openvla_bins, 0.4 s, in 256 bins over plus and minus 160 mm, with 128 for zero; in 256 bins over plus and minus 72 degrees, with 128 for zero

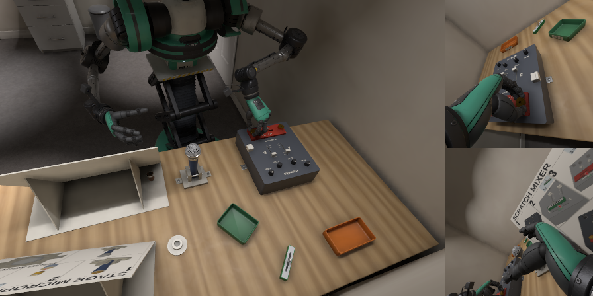R -263 -84 747, 100 -7 -5, 2 76 -65, 96, tips 15 -12 123, 21 106 124, 4 106 125, -13 107 122, -28 104 102. L 122 -67 920, -9 66 75, -66 -60 45, 17, tips 15 -30 124, 24 -60 125, 6 -63 125, -10 -42 56, -22 -42 51. Base. Camera 744, 8 -65 -76

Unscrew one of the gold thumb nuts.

128 128 128 128 128 128 255 128 128 128 128 128 128 128 128 128 128 128 128 128 128 128 127 128 128 131 101 97 46 128 142 132 129 120 130 128 120 131 128 128 128 128 128 128 128 128 128
